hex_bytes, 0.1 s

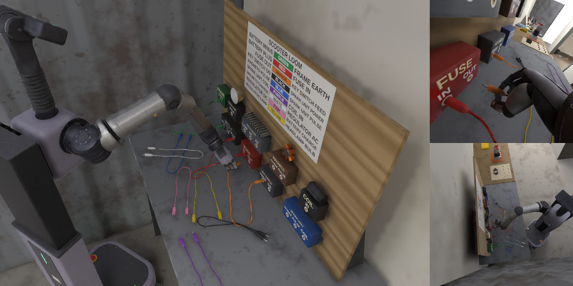R 82 992 1020, 46 88 15, 33 -1 -94, 2, tips 14 28 90, 15 48 92, 5 37 55, -9 36 49. Base. Camera 1062, 0 65 76, 100 0 0

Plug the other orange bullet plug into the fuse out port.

8017FC804800800800FEF8008008008008008008008007F4800800800800800800
